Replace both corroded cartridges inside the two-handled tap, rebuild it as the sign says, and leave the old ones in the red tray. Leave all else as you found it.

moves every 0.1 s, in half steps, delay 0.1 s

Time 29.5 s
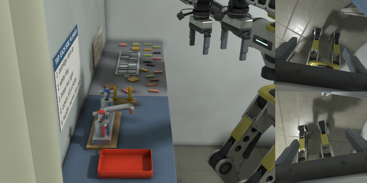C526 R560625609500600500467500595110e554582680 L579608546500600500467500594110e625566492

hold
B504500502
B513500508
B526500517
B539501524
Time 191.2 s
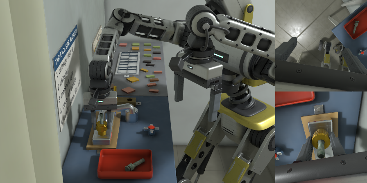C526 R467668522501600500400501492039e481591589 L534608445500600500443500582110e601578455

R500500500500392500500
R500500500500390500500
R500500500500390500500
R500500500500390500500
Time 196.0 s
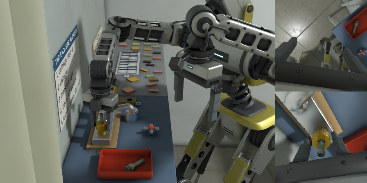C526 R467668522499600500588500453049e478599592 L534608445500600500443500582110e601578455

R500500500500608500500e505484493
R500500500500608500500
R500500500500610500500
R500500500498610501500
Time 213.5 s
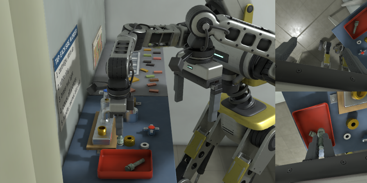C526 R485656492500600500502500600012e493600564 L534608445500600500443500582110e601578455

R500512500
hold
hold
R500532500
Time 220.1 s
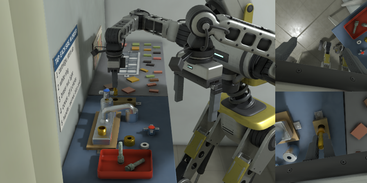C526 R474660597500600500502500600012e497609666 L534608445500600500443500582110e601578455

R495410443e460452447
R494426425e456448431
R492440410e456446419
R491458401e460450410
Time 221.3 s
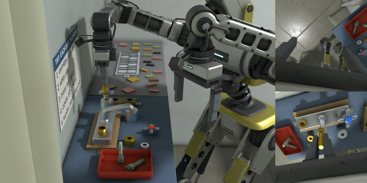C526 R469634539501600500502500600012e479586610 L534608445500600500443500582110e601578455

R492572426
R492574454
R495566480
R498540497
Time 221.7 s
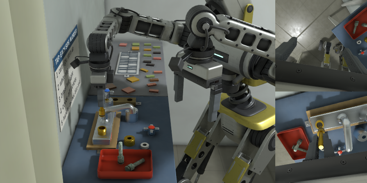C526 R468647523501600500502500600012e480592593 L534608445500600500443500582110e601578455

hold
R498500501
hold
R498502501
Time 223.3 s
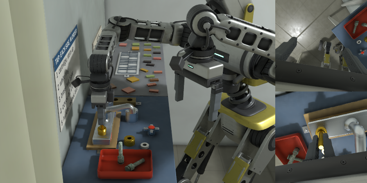C526 R467663522500600500502500600012e478600593 L534607446500600500443500582110e601578455

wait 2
R500516500
R500506500
R500502500
hold
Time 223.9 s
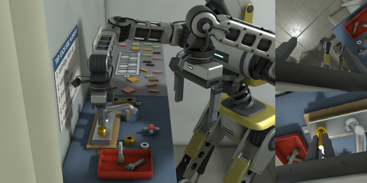C526 R467663522500600500502500600012e478599593 L534608445500600500443500582110e601578455

hold
hold
R500502500500500500523
hold
hold
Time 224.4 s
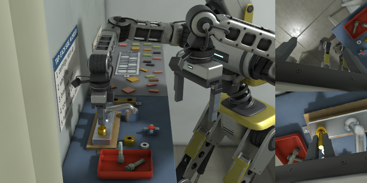C526 R467663522500600500502500600026e478599593 L534607445500600500443500582110e601578455

hold
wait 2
R500484500
R500464500
R500450500
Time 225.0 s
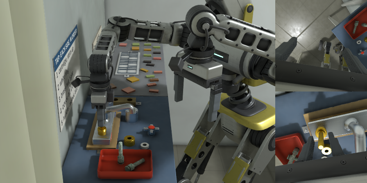C526 R467662522500600500502500600035e478599593 L534608445500600500443500582110e601578455

R504444500
R534450494
R568462491500500500513e509470495
R591486486e510474490
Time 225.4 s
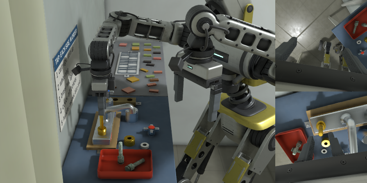C526 R470650522500600500502500600035e479594593 L534608445500600500443500582110e601578455

R599506487
R599526487
R591542486
R576566488
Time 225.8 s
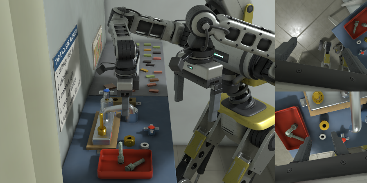C526 R491651519500600500502500600048e481590590 L534608445500600500443500582110e601578455

R558580492
R535576496
R515562498
R504536500
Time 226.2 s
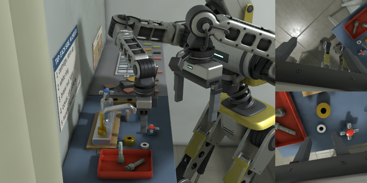C526 R504666517500600500502500600048e482596584 L534608445500600500443500582110e601578455

hold
hold
hold
R498528501
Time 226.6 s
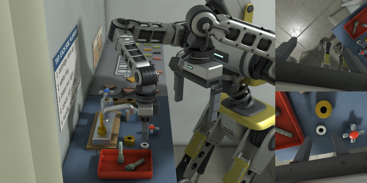C526 R505671517500600500502500600048e482599583 L534608445500600500443500582110e601578455

R498554501e501520490
R500560500
R500546500
R500526500
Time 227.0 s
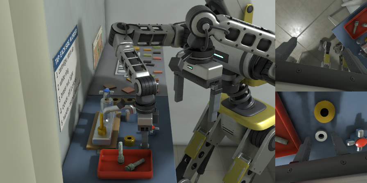C526 R505681517500600500502500600048e482602581 L534608445500600500443500582110e601578455

R500508500
hold
R500500500
R500500500500500500475
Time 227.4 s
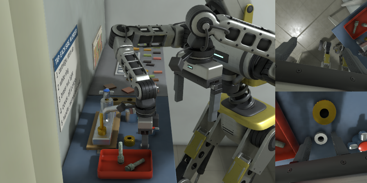C526 R505683517500600500502500600048e482604581 L534608445500600500443500582110e601578455

R500500500
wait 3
R500500500500500500492
hold
hold
R500486500
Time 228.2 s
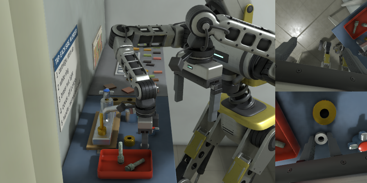C526 R505683517500600500502500600029e482604581 L534608445500600500443500582110e601578455

R500468500
R496440500
R491418501
R482406501
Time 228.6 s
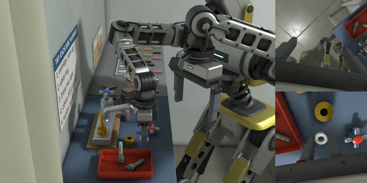C526 R504674517500600500502500600029e482601582 L534608445500600500443500582110e601578455

R470406504
R453414506
R438424508
R421440511
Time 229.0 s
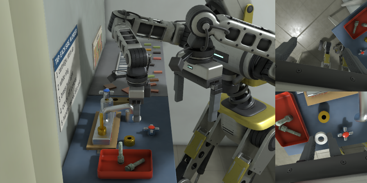C526 R496654518500600500502500600029e481592588 L534608445500600500443500582110e601578455

R410458513
R404476514
R406490513e496502509
R427512510
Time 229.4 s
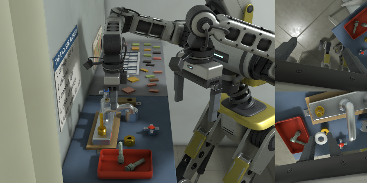C526 R476645521501600500502500600029e480591593 L534608445500600500443500582110e601578455

R453526506
R476522502
hold
hold
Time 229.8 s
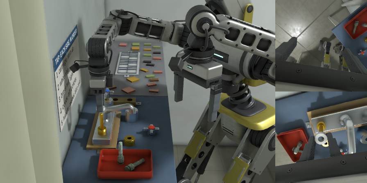C526 R467649522500600500502500600029e479593593 L534608445500600500443500582110e601578455

hold
R500510500
R500520500
R500524500
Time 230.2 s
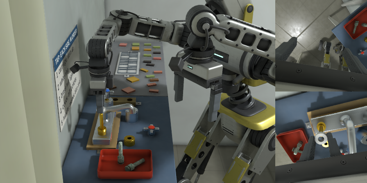C526 R467651522500600500501500600029e479593593 L534608445500600500443500582110e601578455

R500526500
R500544500
R500562500
R500560500
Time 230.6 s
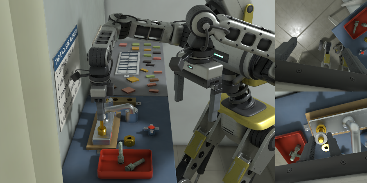C526 R467659522500600500501500600029e479597593 L534608445500600500443500582110e601578455

R500546500
R502524499
R502508499
hold
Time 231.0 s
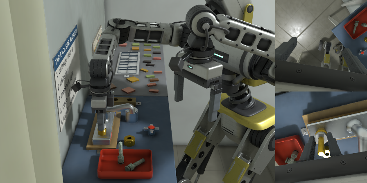C526 R467667522500600500502500600029e478601592 L534608445500600500443500582110e601578455

hold
R500502500500500500519
hold
hold
hold
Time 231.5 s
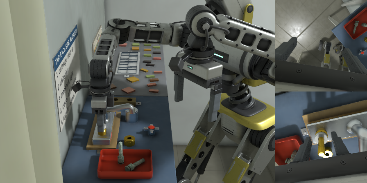C526 R467667522500600500502500600048e478601592 L534608445500600500443500582110e601578455

hold
R500500500
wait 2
R500478500
R500456500
R500440500
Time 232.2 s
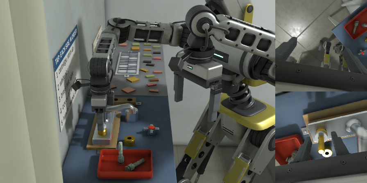C526 R467664522500600500502500600048e478601593 L534608445500600500443500582110e601578455

R505436501502500499511
R532444500e508462502
R563464498500500500500
R582498499
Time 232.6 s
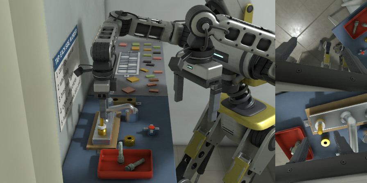C526 R472652522500600500502500600059e479594593 L534608445500600500443500582110e601578455

R585530499
R571560498
R550578499
R528576500
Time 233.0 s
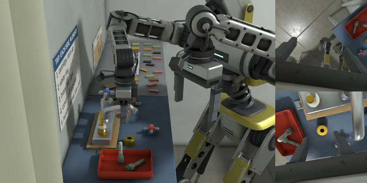C526 R489660522500600500502500600059e479594593 L534608445500600500443500582110e601578455

R512562500
R504534500
hold
R500500500
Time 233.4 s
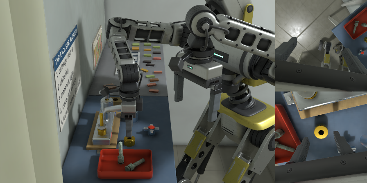C526 R491671522500600500502500600059e479600591 L534608445500600500443500582110e601578455

hold
R498504501
R500528500
R500552500
R500554500
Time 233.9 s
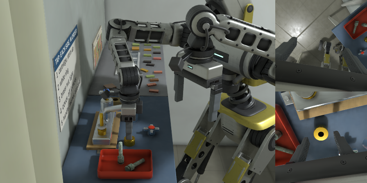C526 R491675522500600500502500600059e478601590 L534608445500600500443500582110e601578455

R500546500
R500526500
hold
R500500500
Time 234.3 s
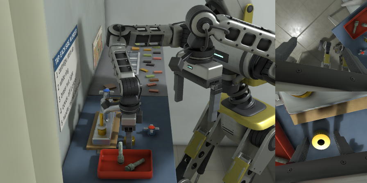C526 R491683522500600500502500600059e478606589 L534608445500600500443500582110e601578455

hold
R500500500500500500460
R500500500500500500460
R500500500500500500460
R500500500500500500490
R500500500500500500490
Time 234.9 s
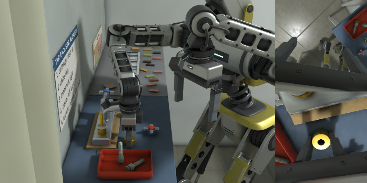C526 R491683522500600500502500600039e478606589 L534608445500600500443500582110e601578455

R500500500500500500490
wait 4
R500486500
R500468500500496500500e502474503
R497438499500474500500e502462508
R495414499500450500500
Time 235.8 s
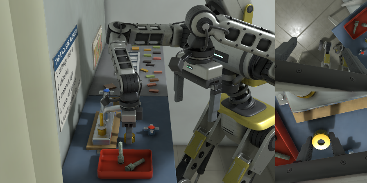C526 R491678522500600500498500600039e478604589 L534608445500600500443500582110e601578455

R487402501500440500500
R478402501500440500500
R463406500502440499500
R447416500502438499500
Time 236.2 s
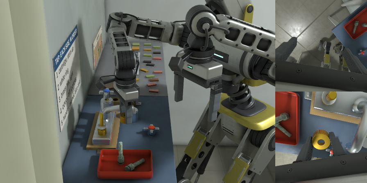C526 R487657522500600500455500589039e479595593 L534608445500600500443500582110e601578455

R427438501500438500500
R415464501500438500500
R429498502501438502500
R454522501501442502500
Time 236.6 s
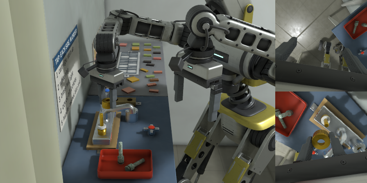C526 R471645522501600500419501559039e479593594 L534608445500600500443500582110e601578455

R478520499501464502500
hold
R500500500498498501500
hold
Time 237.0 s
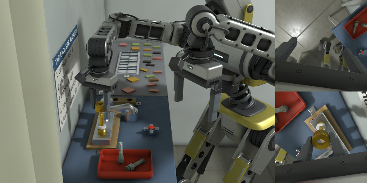C526 R467649522500600501408500540039e479596593 L534608445500600500443500582110e601578455

hold
R502526499
R502552499e496516498
R500550500
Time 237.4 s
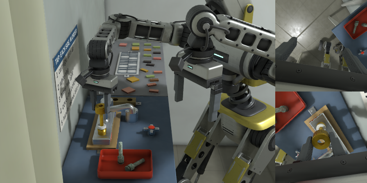C526 R467653522500600500408500540039e478597593 L534608445500600500443500582110e601578455

R500534500
R500538500
R500546500
R500542500
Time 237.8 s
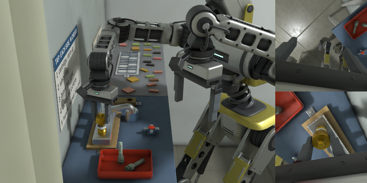C526 R467662522500600500408500540039e478601593 L534608445500600500443500582110e601578455

R500532500
R500516500
hold
hold
R500504500500546500500
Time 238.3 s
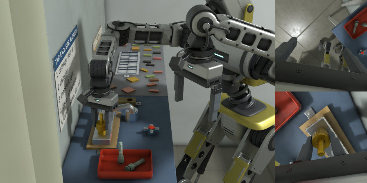C526 R467667522500600500408500540039e477604593 L534607445500600500443500582110e601578455

R500506500500592500500
R500506500500606500500
R500506500500608500500
R500506500500610500500e502490499
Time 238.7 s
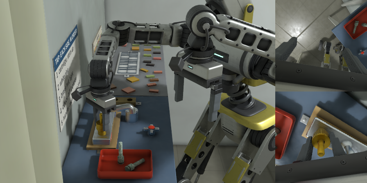C526 R467667522500600500442500581039e477604593 L534608445500600500443500582110e601578455

R500506500500610500500
R500506500500608500500
R500506500500608500500
R500506500500610500500
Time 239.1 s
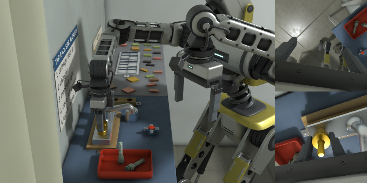C526 R467667522500600500519500598039e478602592 L534608445500600500443500582110e601578455

R500506500500610500500e502492499
R500506500498610501500
R499506498498610501500
R499506498500608500500
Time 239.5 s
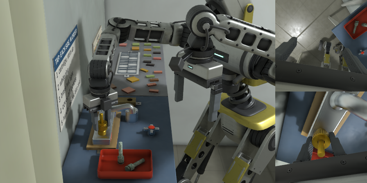C526 R467667522500600500585500552039e478600592 L534608445500600500443500582110e601578455

R499506498500608500500e504486495
R500506500499610503500
R500506500501610502500
R500506500500610500500
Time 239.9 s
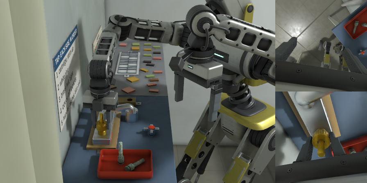C526 R467667522500600500596500474039e479598592 L534608445500600500443500582110e601578455

R499506498501610502500
R499506498501608502500
R500506500501608502500
R498506501501610502500
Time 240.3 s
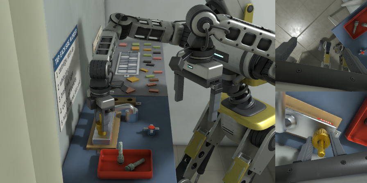C526 R467668522500600500547500412039e479596591 L534607445500600500443500582110e601578455

R498506501501610502500e507484492
R500506500501610502500
R500506500500610500500
R500506500500608500500
